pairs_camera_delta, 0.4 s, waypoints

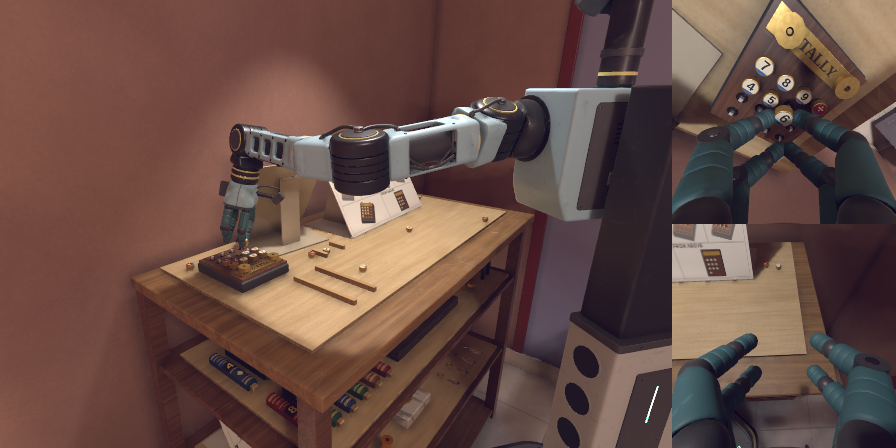R 609 -151 1258, -59 40 70, 66 -25 71, 49, tips 19 -32 131, 19 32 131, -19 32 131, -19 -32 131. L -227 31 893, -22 93 31, -2 31 -95, 13, tips 19 14 130, 19 -15 130, -19 -5 130, -19 6 130. Base. Camera 418, 0 -95 -33

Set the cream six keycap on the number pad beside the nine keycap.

R: position x=+0 y=+0 z=+0 rotation rx=-0.1 ry=+0.0 rz=+0.0 grip=-1 index index_x=+0 index_y=+0 index_z=+0 middle middle_x=+0 middle_y=+0 middle_z=+0 ring ring_x=+0 ring_y=-1 ring_z=+0 | L: position x=-19 y=+18 z=-2 rotation rx=+0.6 ry=-7.0 rz=+0.0 grip=-13 thumb thumb_x=+0 thumb_y=-11 thumb_z=-4 index index_x=+0 index_y=+18 index_z=-8 middle middle_x=+0 middle_y=+16 middle_z=-9 ring ring_x=+0 ring_y=-16 ring_z=-9 | base forward=+0 left=+0 turn_left=+0.0
